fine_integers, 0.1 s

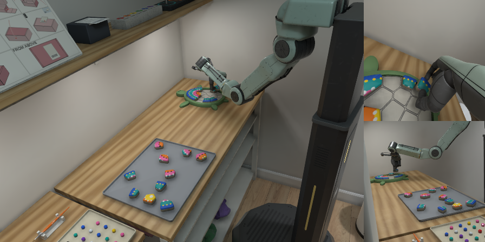R 655 -343 60, 1 -10 -99, -17 -98 10, 19, tips 23 29 130, 23 81 131, 8 54 76, -14 52 67. Base. Camera -294 1056 893, 57 -62 -53, -77 -63 -9
65476,-34299,5978,30300,-2600,308,1868,2251,2932,12956,2316,8058,13130,796,5361,7592,-1359,5157,6686,0,0,0

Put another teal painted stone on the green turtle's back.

65336,-34238,4718,30321,-1942,19,330,2198,3817,12564,2504,6964,12684,796,5363,7583,-1356,5113,6723,7,0,3
